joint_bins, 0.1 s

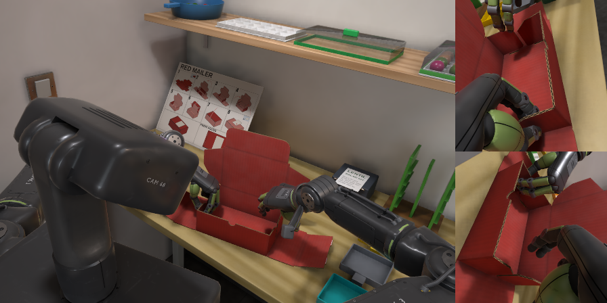R joints 99 47 -103 102 86 -37 -23, 551 -119 90, 42 -7 -91, 27 96 5, 78, tips 15 0 124, 23 93 125, 6 93 125, -10 40 66, -21 39 60. L joints 86 33 -92 70 120 -62 -44, 546 102 36, -14 -5 -99, -26 96 -1, 0, tips 13 -40 123, 23 -50 124, 7 -53 125, -10 -43 56, -22 -42 50. Torso joints 412. Base. Camera -199 -249 715, 81 31 -50, 39 -92 6

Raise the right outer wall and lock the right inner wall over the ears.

119 141 141 120 161 125 103 207 128 128 128 128 128 128 128 128 128 128 128 128 128 128 128 128 128 128 128 128 128 128 0 128 128 128 128 128 128 128 128 128 128 128 128 128 128 128 128 128 128 128
